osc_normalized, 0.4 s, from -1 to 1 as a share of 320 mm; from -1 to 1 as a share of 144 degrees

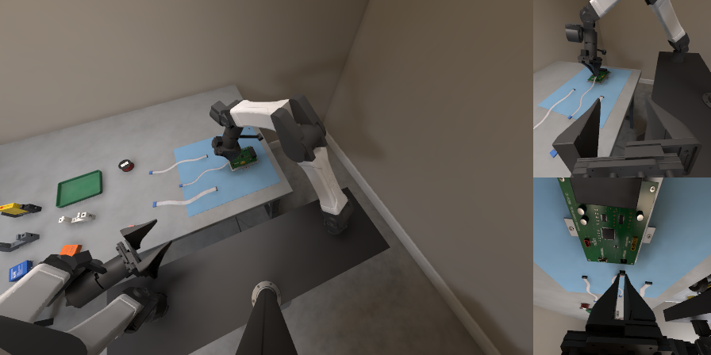R 467 -57 857, 0 47 -88, -100 1 0, 9. L 210 197 1006, 35 -89 -30, -93 -37 1, 75. Camera 14 -25 1488, 44 -19 -88, -39 -92 0

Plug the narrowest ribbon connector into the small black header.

[-0.003, -0.002, -0.015, 0.000, 0.000, 0.000, 0.87, 0.000, 0.000, 0.000, 0.000, 0.000, 0.000, -1.00]
